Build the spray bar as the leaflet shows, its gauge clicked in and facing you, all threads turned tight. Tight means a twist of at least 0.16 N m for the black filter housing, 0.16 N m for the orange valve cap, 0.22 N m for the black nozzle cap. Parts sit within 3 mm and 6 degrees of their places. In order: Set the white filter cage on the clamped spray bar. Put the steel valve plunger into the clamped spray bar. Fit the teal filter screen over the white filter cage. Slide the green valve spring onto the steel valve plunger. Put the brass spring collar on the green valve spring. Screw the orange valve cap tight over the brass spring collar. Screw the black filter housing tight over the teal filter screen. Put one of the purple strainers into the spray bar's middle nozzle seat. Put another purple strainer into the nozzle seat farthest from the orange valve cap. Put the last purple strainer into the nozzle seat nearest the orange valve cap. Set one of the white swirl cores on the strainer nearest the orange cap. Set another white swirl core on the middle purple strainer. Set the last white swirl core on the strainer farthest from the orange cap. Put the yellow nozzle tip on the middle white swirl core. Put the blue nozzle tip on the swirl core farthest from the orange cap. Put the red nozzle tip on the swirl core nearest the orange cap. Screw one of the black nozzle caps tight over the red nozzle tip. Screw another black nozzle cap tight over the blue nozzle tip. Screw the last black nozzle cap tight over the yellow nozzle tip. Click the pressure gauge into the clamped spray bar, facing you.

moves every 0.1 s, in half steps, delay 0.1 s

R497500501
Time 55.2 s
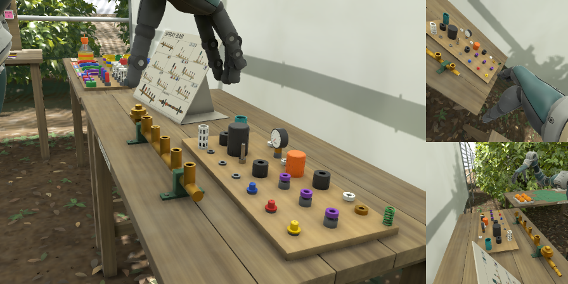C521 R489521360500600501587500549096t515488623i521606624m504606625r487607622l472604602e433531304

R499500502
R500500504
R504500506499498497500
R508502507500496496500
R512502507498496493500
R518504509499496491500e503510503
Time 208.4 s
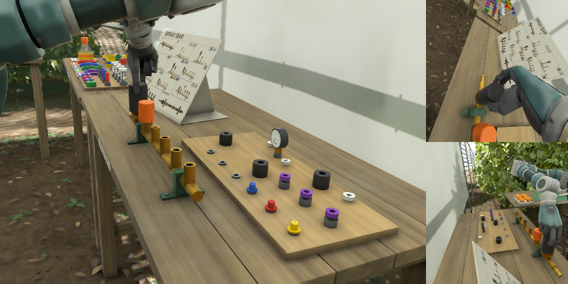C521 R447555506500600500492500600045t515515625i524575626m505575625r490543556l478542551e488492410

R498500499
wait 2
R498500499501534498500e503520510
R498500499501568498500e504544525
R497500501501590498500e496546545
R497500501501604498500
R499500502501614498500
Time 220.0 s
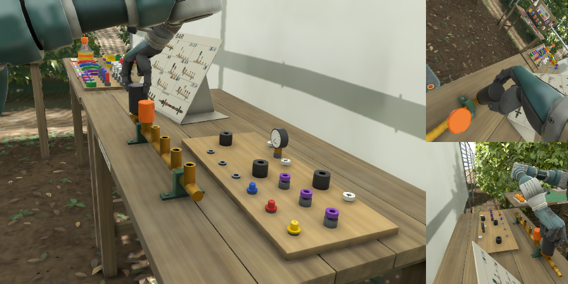C521 R448556506499600500420500561044t514517624i524576625m506577626r490542556l478542551e487495415

hold
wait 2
Rt504522495r500501500
hold
hold
Rt501511498i499494499m500494498
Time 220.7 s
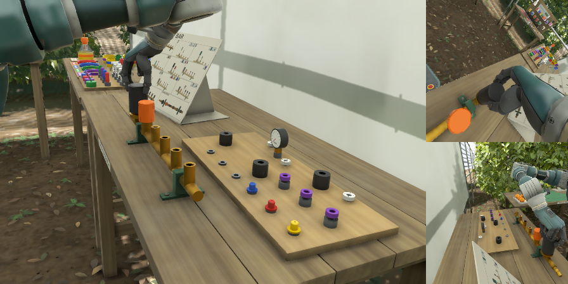C521 R448556506500600500420500560045t515516624i524576625m506577626r490543556l478542551e487495415

Rt499500500i500499500m500500501r500499500
R496498499500498500500t500499500i500501500m500501500
R496498499500490500500t500499500i500502500m500502500
R498498499498452499500t500499500i500503500m500502499
R499500502498410499500t500498500i500503500m500503500
R499500504500388500500t500494500i500506500m500506500r500500503l501498502
R497500503500382500500m500504500r500499504l500499503
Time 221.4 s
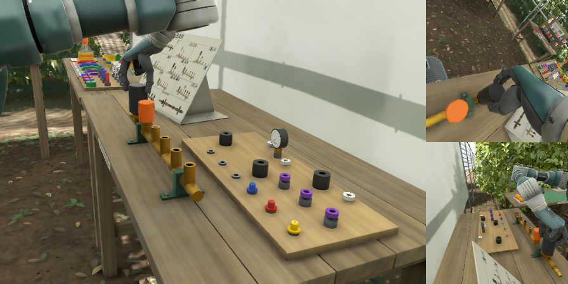C521 R448556505500600500402500522052t514513624i524580625m506581626r490542556l478542551e483503426

R496498500500382500500t501497500r500497504l501498506
R497498501498382499500r500499506
R498498499498382499500l500500503
R498498499498382499500i499500500r500501503l500500502e421478573
R498498499498382499500r500500502l500500502e419442557
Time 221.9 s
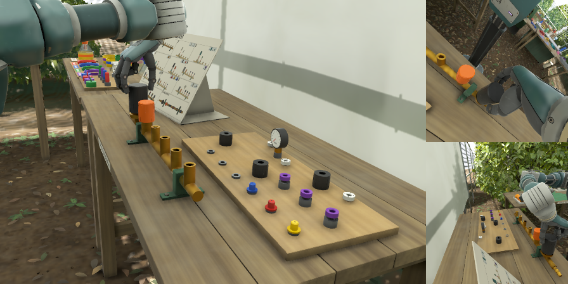C521 R447556506499600501432500427060t515509624i524584625m506584626r490540564l478540558e466504448

R501496498499382497500e427430541
R501496498499384497500r500500501
R501500496498384499500
R501500498498384499500e507490492
R499500497500382500500e532502478
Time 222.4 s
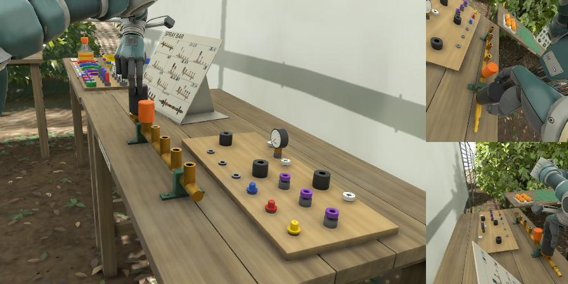C521 R447556506500600500539500408060t515509624i523584625m506584626r490540566l478539559e456493452

R499500497499382502500e541504470
R499500497500384500500
R498498499500384500500e547490454
R498498499500384500500e557500444
R499502497499384502500e569524436
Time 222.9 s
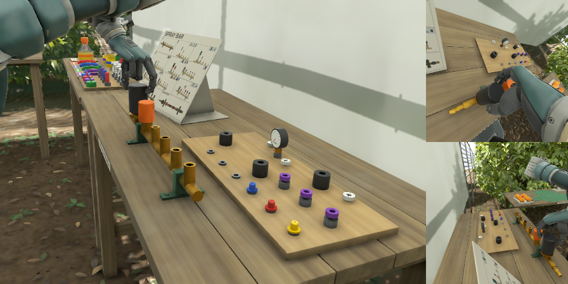C521 R447556506500600500598500478060t515509624i523584625m506584626r490540566l478539559e468492442

R499500497499384502500e568522427
R499500497500384500500
R496500499500384500500
R496502499499384502500
R498502499499386502500
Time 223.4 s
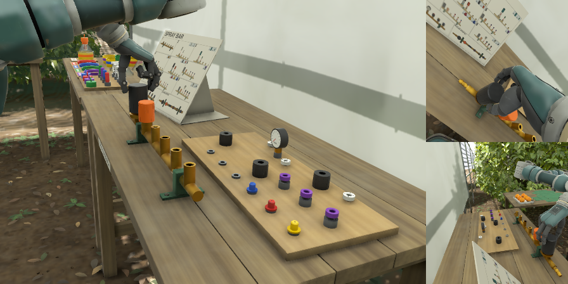C521 R447556505500600500568500573060t515509624i523584625m506584626r490540566l478539559e484496421

R500500500499394502500
R498500499499402502500e517488444
R497500501501426503500e502466467
R499496504504462501500
hold
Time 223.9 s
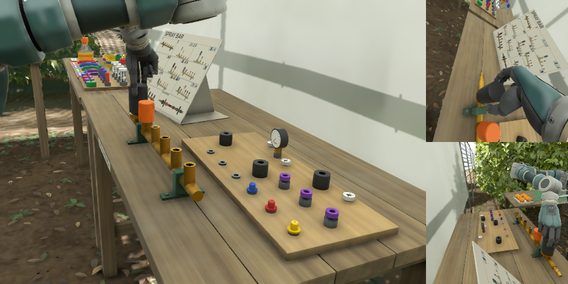C521 R447556505501600500493500600060t515509624i523584625m506584626r490540566l478539559e489494409

hold
hold
hold
hold
R497502501498500499500
hold
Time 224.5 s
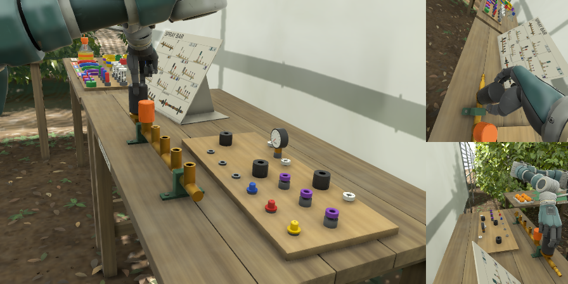C521 R448556505500600500492500600060t515509624i523584625m506584626r490540566l478539559e489494409

R497502501
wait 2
Rt500502500i500498500m500497500
R497500501500502500500t500505500i500495500m500495500
Rm500495500
R496500500500502500500t500504500i500495500m500494500
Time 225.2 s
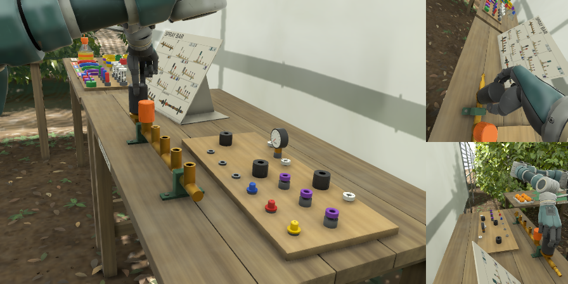C521 R448556505500600500493500600052t515513624i523580625m506580626r490540566l478539559e489494409

R496500500500502500500t500504500i500495500m500494500
R497500501500504500500t500504500i500495500m500499500
Rt500499500i501500500m500499499
R498500499500508500500t500508499i500497499m500495498r500500499l501500499
R496500499498538499500t501516498i499493499m500490498r500500497l501500497e501520513
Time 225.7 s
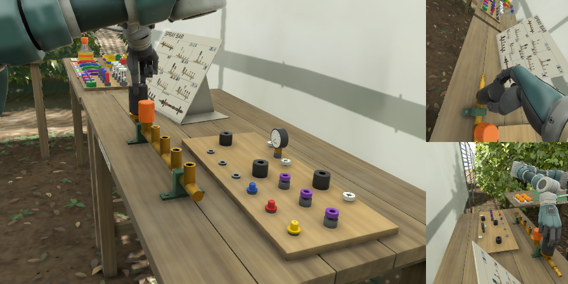C521 R448556506500600500496500600047t515515624i524577625m506578625r490540566l478539559e489494409

R496500499499572497500t502522496i499489498m500488497e499534532
R497498501501594498500r500500497l501500497
R497498501501608498500i499487498m500486496r500500497
R497498501501614498500t501520496l500500498
R499498502501618498500t501521496r500500497l500500498
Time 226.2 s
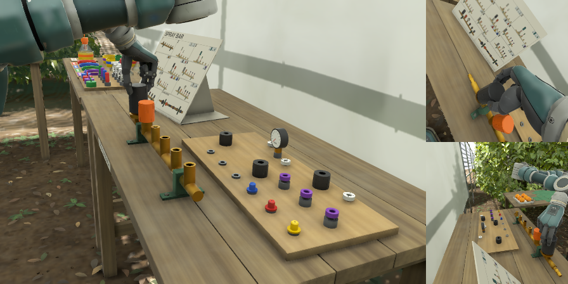C521 R447557506499600500570500571044t515517624i525576625m507577625r490540561l479540555e483495424

R499498502501618498500m499487497l500500498e446514593
R498496499499618497500i498490498r500501497l500501498
R498496499501618498500
R498496499501616498500
R498496499501616498500t503522495r500501499l500501499e440492557
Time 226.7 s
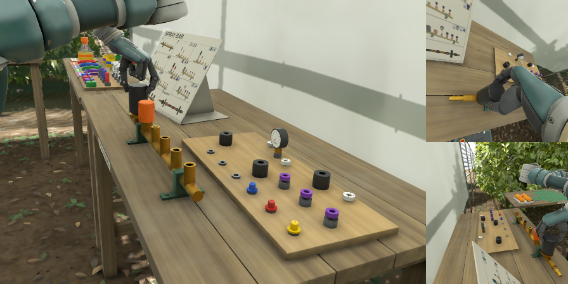C521 R447557506499600500597501475044t515517625i524576625m506576626r490541558l478541552e469500444

R498496499499616497500e436464546
R499496497499618497500e439462539
R499496497501618498500i499489498r499501499l500501499e453480529
R499494497503616499500e471494519
R498494499503616499500
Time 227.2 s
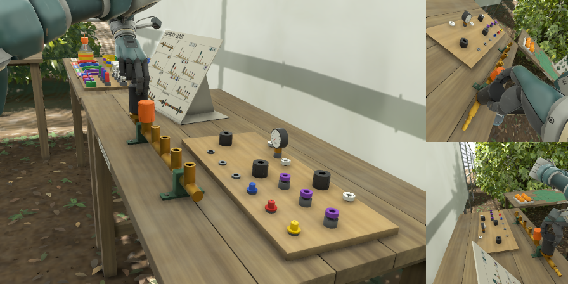C521 R447557506500600500517500401044t516517624i524576625m506577626r490542556l478542551e456494452

R498496499501616498500
R498496499500616500500e540552483
R498496499502616501500e565564464
R499498497502616501500
R499498497502616501500
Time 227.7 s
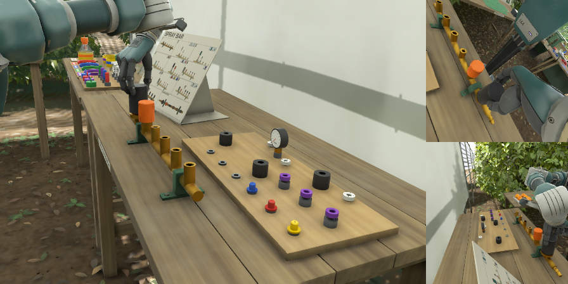C521 R448557506500600500431500428044t517517624i524576625m506577626r490542556l478542551e467504447

R496498499503618499500e576508415
R496498499503618499500e577516403
R496498499502618501500
R496500499502616501500t500522495i498489498r500501500
R496500499501616498500
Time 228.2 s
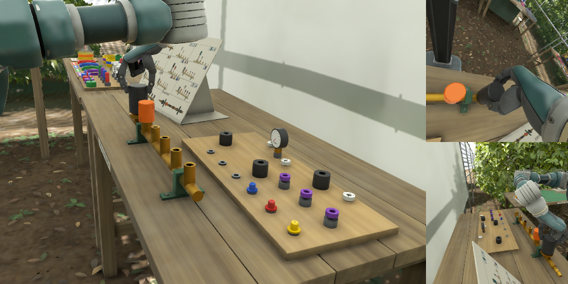C521 R448557506500600500403501523044t517517624i524576625m506576626r490542556l478542551e485504424

R496498499502592501500
R496498499502548501500
hold
hold
R496498500500500500500
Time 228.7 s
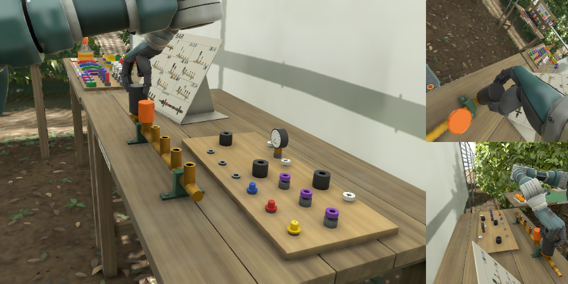C521 R447557506500600500421500561044t515516624i524575625m506576626r490543556l478542551e488498415

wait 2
Rt501511499i499495500m500494499
R497498501500498500500t501500500i500500501m500499500
Rt500499500i500501500m500501500
R498500499501490498500t500499500i500502500m500502500
R498500499499452497500t500499500m500502500
R497500501498410499500t500498500i500503500m500503500
